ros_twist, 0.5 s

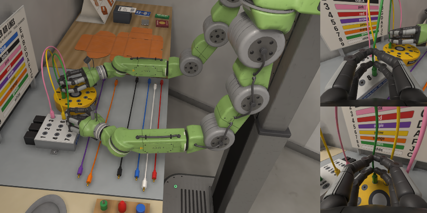R 693 -70 113, 86 50 -14, 50 -87 -2, 0, tips 18 -5 147, 18 5 148, -18 7 148, -18 -8 148. L 608 101 112, 81 -56 -14, -58 -81 -9, 0, tips 18 4 147, 18 -7 148, -18 -7 148, -18 7 148. Base. Camera 306 866 839, -2 -76 -64, -99 -5 9

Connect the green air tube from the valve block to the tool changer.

right_twist: {linear: {x: -0.001, y: 0.002, z: 0.014}, angular: {x: 0.00, y: 0.00, z: 0.00}}
right_gripper: {position: 0.000}
right_thumb: {thumb_x: 0.000, thumb_y: 0.000, thumb_z: 0.000}
right_index: {index_x: 0.000, index_y: 0.000, index_z: 0.000}
right_middle: {middle_x: 0.000, middle_y: 0.000, middle_z: 0.000}
right_ring: {ring_x: 0.000, ring_y: 0.000, ring_z: 0.000}
left_twist: {linear: {x: -0.001, y: 0.000, z: 0.011}, angular: {x: 0.00, y: 0.00, z: 0.00}}
left_gripper: {position: 0.000}
left_thumb: {thumb_x: 0.000, thumb_y: 0.000, thumb_z: 0.000}
left_index: {index_x: 0.000, index_y: 0.000, index_z: 0.000}
left_middle: {middle_x: 0.000, middle_y: 0.000, middle_z: 0.000}
left_ring: {ring_x: 0.000, ring_y: 0.000, ring_z: 0.000}
cmd_vel: {linear: {x: 0.000, y: 0.000}, angular: {z: 0.000}}
